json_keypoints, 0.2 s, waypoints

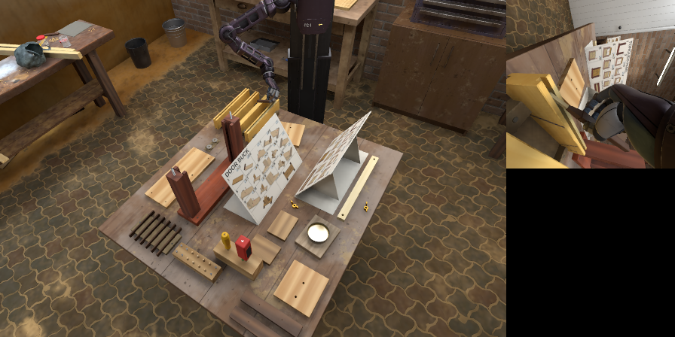R 323 -228 118, 60 -36 -71, 58 81 8, 8, tips 8 31 102, 21 49 104, 1 52 105, -8 34 48, -16 30 49. Base. Camera 1727 -124 1232, -63 -11 -77, -8 99 -8
{"arm": {"points": [251.1, -184.3, 203.4, 315.1, -238.7, 116.6, 331.2, -216.4, 118.9], "thumb": [8.1, 30.6, 102.5], "index": [20.7, 49.2, 103.6], "middle": [0.7, 52.4, 104.7], "ring": [-8.1, 34.0, 48.4], "little": [-16.3, 30.2, 48.6]}, "base": [0.0, 0.0, 0.000]}

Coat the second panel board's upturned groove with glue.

{"arm": {"points": [238.8, -176.5, 202.3, 305.1, -227.7, 115.9, 316.8, -211.5, 117.5], "thumb": [14.6, 60.1, 86.0], "index": [17.2, 34.3, 96.7], "middle": [3.9, 36.2, 96.4], "ring": [-8.2, 34.0, 48.0], "little": [-15.7, 31.0, 48.3]}, "base": [0.1, -0.3, 0.000]}
